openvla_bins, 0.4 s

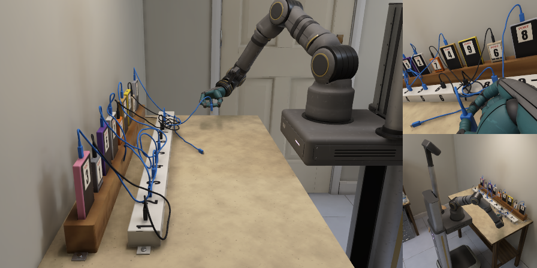R 33 -90 1292, 4 71 -70, -100 3 -3, 0, tips 15 30 91, 16 46 92, 6 38 52. Base. Camera 1243, 1 -95 -33

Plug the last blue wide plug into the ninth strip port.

128 128 128 129 128 130 0 127 123 131 127 132 131 128 128 128 128 128 128
